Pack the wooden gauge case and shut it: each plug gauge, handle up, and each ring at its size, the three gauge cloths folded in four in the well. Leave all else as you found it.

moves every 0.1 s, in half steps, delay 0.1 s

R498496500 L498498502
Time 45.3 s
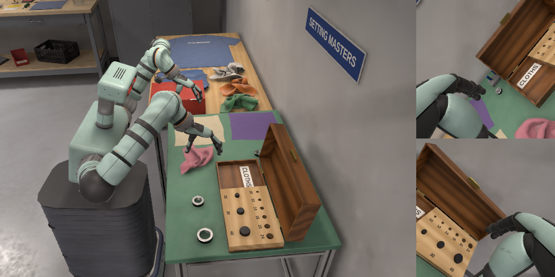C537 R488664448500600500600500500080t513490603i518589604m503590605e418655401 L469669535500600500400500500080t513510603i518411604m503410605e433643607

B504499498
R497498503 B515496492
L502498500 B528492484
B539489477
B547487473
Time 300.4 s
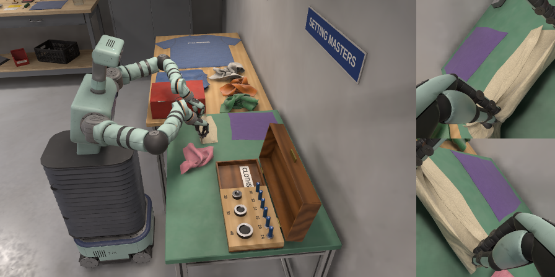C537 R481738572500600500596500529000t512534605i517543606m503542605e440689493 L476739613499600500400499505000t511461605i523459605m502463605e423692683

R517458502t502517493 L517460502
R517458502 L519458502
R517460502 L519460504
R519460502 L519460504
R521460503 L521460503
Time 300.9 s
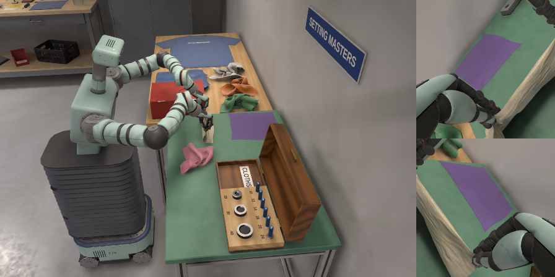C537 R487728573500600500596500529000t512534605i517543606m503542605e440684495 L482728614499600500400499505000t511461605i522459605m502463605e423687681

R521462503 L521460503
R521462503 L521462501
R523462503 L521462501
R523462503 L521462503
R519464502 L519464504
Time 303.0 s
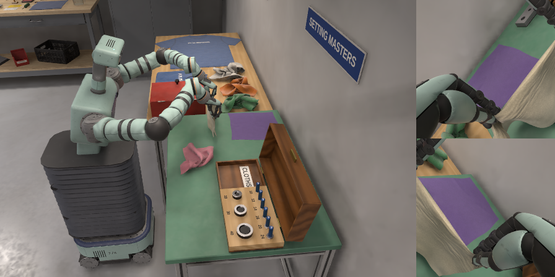C537 R495715574501600501596498530000t512534605i517543606m503542605e441680499 L490715615501600500400501505000t511461605i522459605m502463605e424682678

R473520500501500496500 L473522500499500496500
R473522498501500496500 L473522500499500494500
R473522498501500496500 L473522500499500494500
R473522500503498495500 L473522498499500494500
R473522500503500495500 L473522500501500494500
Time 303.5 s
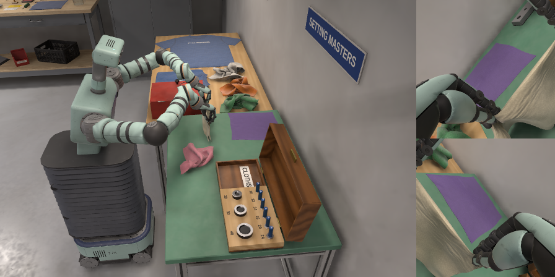C537 R488721574506600502595493530000t512534605i517543606m503541605e440682494 L483722615507600499400507505000t511461605i522459605m502463605e422685683

R473522498501500494500 L471522500501500494500
R471522498501500494500 L471520498499500494500
R471522498503500493500 L471522498499500496500
R473520500503500493500 L471522500501500496500
R473522500501500496500 L473520500501500494500
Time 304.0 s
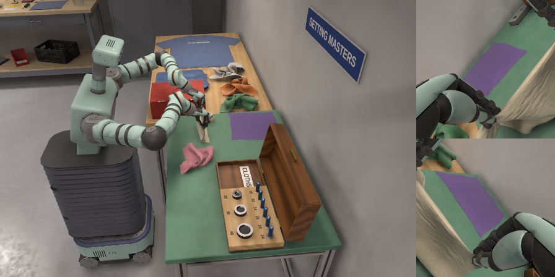C537 R481728574513599504595486530000t512534605i517543606m503541605e439686491 L476729614513599499401513505000t511461605i522459605m502463605e420688687

R471522498501500496500 L473522500499500494500
R471520498503500493500 L471522500499500494500
R471522500503500493500 L471522498501500494500
R471522500503500493500 L473522498501500494500
R473522498501500494500 L473520500498500492500
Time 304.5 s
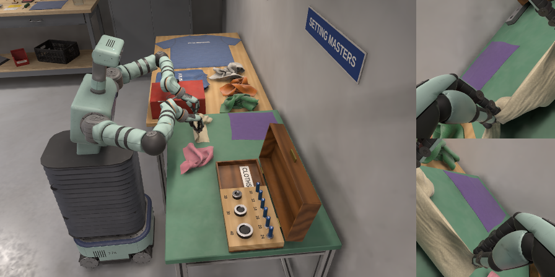C537 R474735574519598506594480529000t512534605i517543606m503541605e439690489 L469735614519598499402519505000t511461605i522459605m502463605e419692689

R473520498501500494500 L471522500498500492500
R471522500503500493500e502514500 L471522498501500494500
R471522500503500493500 L471522498501500494500
R473520498503500493500 L473520498501500494500
R475518498501500494500 L473518498501500494500
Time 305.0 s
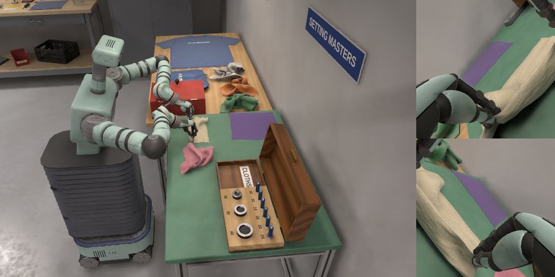C537 R468741573524597508592474529000t512534605i517543606m503541605e439693489 L462741614525597498403525504000t511461605i522459605m502463605e418697690

R475516498501500494500 L475516499501500494500
R479512499501500496500 L481512498499500496500
R485508499502500498500 L485508497499500496500
R492504500 L490504500
hold
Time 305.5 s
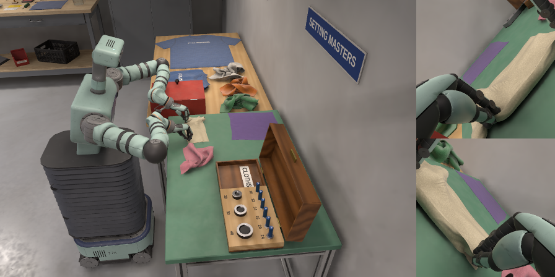C537 R462746573529595509591469528000t512534605i517543606m503541605e439698489 L457746613531595498405531504000t511461605i522459605m502463605e418702690

hold
hold
Rt502514495i500493497m501499498 Lt503488495i495509496m501501498
Rt501498499i501507501m500511501 Lt502504500i497497500m500490501
Rt500480500i501519501m500523501 Lt502523501i497480501m500475501
Rt501475500i500526500m500525501 Lt503528501i499474501m500475501
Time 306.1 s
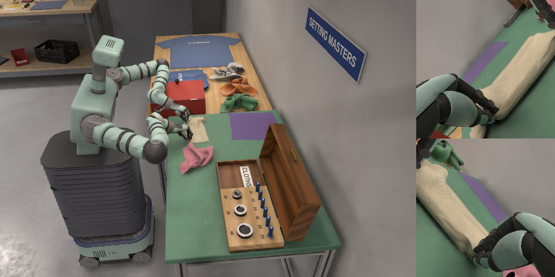C537 R462746573529595509591469528006t513531605i518549606m503551606e439698489 L457746614530595498405530504000t511464604i520453606m502454605e418702690

Rt500476499i500522499m500518499 Lt503528500i498477499m501481500
Rt500487499m500511499 Lt501515498m501488499
Rt500490499 Lt500512499i499496499
Rt500492500 Lt499510499
Rt500492500
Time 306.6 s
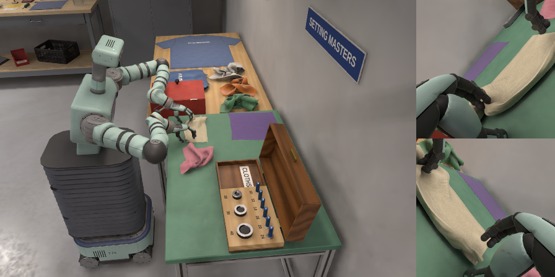C537 R462746573529595509591469528047t513511604i518570605m503571605e439698489 L457746614530595498405531504043t513487604i518431605m503432605e418702690

L498500498t499508500
Rt500493500 Lt499508500
R496500501
Rt500493500
hold
Rt500493500
Lt499506501
R498494500 L498496500
R498484500498498502500 L498488500500500502500
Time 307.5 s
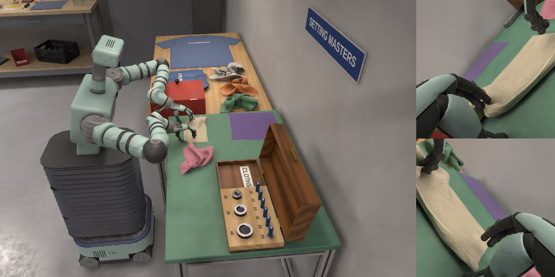C537 R462745573529595509591470528052t513505604i518570605m503571605e439698489 L457746614530595498405530504048t512492604i518431606m503432605e418701690

R500472500497496507500t500497500 L498476500501500506500
R501462504496494509500t500503500 L501466504500500508500t501498500e495464505
R503458505494490512500t500505500 L504460509500500510500t501495500
R508458508495484513500t500505500 L509456514501500514500
R511460512495478513500 L512458518502500516500t500496500
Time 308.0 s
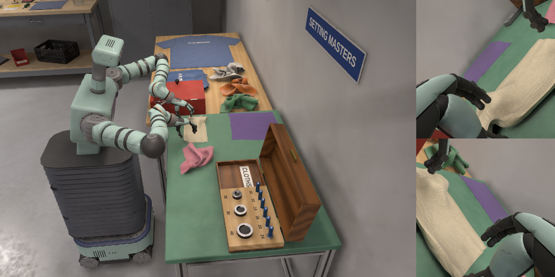C537 R463736574519598507591480537052t513506604i518570605m503571605e437689488 L458737616521598499402521504048t513492605i518431606m503432605e417692691

R512460516492478512500 L515458521502500516500t500498500
R512462516494480512500 L516460523501500514500
R511466514494482512500 L516464523501500512500
R509472512496484509500 L513470520500500510500
R506478509497488507500 L509476514500500508500
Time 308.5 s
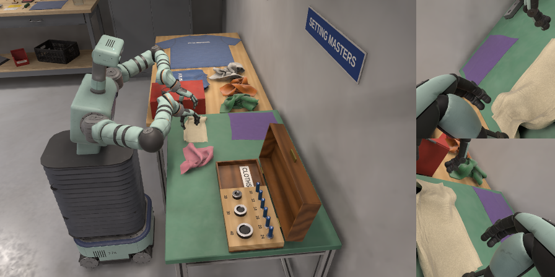C537 R467727578507600504583492555050t513507604i518571605m503571605e437683489 L462728622508600499400508505046t513490605i518431606m503432605e412685695

R503484505497492505500 L504484509499500506500
R500492502498496502500
hold
hold
R497500505500494500500 L503494503
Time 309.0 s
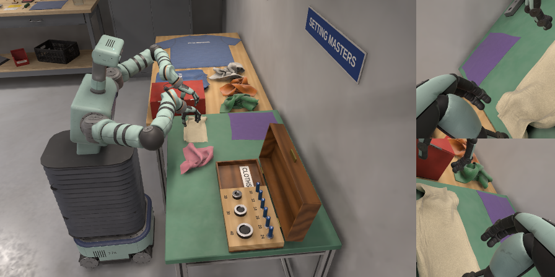C537 R467726579504600503581495558050t513507604i518571605m503571605e437682490 L463726623505600499400505505046t513490605i518431606m503432605e412684695

R498502511500488500500 L510488510500500502500
R502504516500482500500 L516486515
R502508520500476500500 L520484518500498502500
R501510522498472500500 L523480521
R503510524498470500500 L525478521500500502500
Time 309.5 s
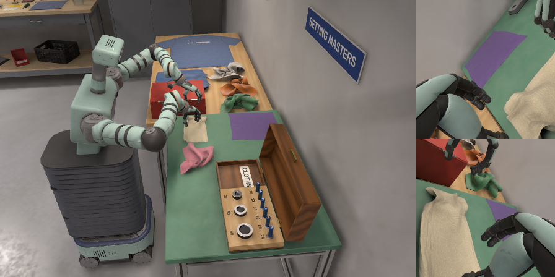C537 R468728583503600503571496571050t513507604i518571605m503571605e439685491 L467723627503600499400503504046t513490605i518431606m503432605e411683696

R502510526500470500500 L528478522500500502500
R502510526500470502500 L528478522500498502500
R502510526498468500500 L527480520500498502500
R501510524498468500500 L529482518500500502500
R502510526498470500500 L530484516500500502500
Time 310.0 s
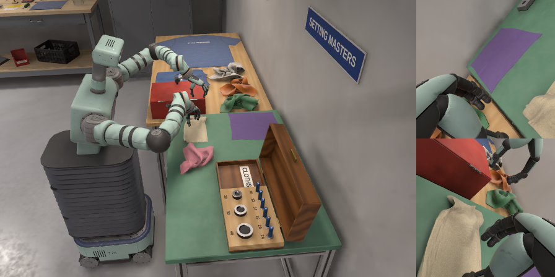C537 R469732591501600501544498590050t513507604i518571605m503571605e443692497 L477718634500600499400500503046t513490605i518431606m503432605e410682696

R504510526500470500500 L531484511500498500500
R503510524500470500500 L535486508
R501512524498470500500 L536490506502498500500
R501516522498470500500 L538492504
R500520518500472500500 L539492501500498498500
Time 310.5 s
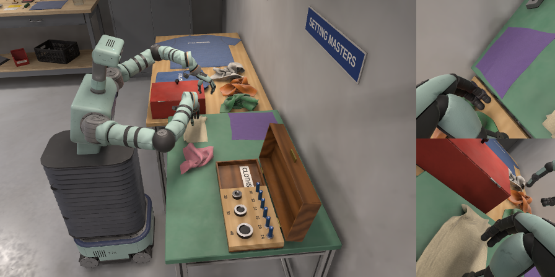C537 R470735598500600500518500598050t513507604i518571605m503571605e445697504 L486715636499600500400499502046t513490605i518431606m503432605e413683693

R499526515500478500500 L539492501
R498530511500484500500 L537492500500498498500
R499530506500488500500 L533492501
R497528505500490500500 L531492501502498498500
R497522505500490500500 L524494499
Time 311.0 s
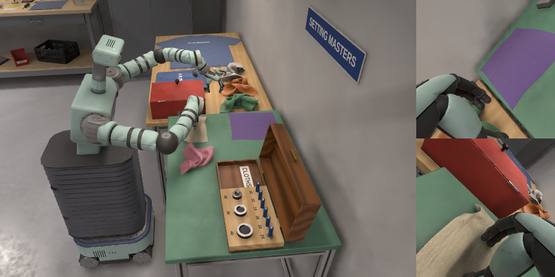C537 R471745601499600500499500600050t513507604i518571605m503571605e447705510 L498714637500600500400500500046t513490605i518431606m503432605e420684686

R498516502500492500500 L516494498500498500500
R498508500 L506494501
L500496500
hold
hold
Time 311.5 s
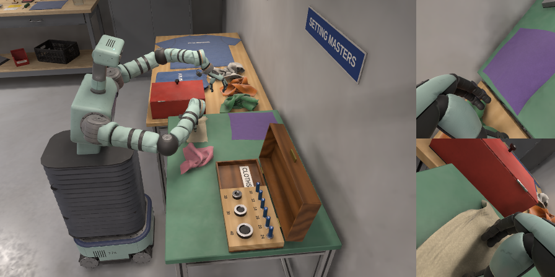C537 R471747602499600500496500600050t513507604i518571605m503571605e447707511 L501714637499600499400499499046t513490605i518431606m503432605e421684684

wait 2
R498500498
R498502498
R498504498
R498506498
hold
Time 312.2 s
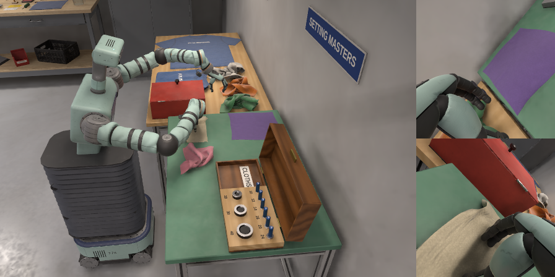C537 R471748602500600500496500600050t513507604i518570605m503571605e446708511 L501714637500600499400500499046t513490605i518431606m503432605e421684684

Rt500501500
Rm501499500
R498504498m501499501
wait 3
R498504498500500500500t500505500i500495500m500495500
R498504498502500500500
Ri500495500m500495500
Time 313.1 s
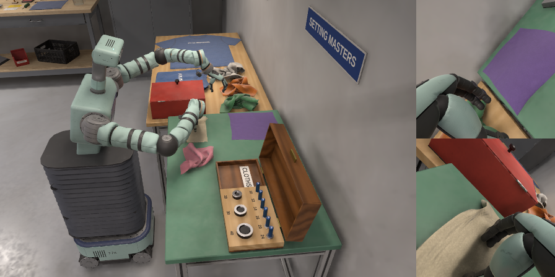C537 R471748602500600501496499600046t512508604i517567605m504568605e446708511 L501714637500600499400500499046t513490605i518431606m503432605e421684684

Rt500505500i500495500m500495500
Rt501505500i500495500m500495500 L498498500
Ri500495500m500495500
Rt500505500i500495500m500495500
Rt500505500i500495500m500495500
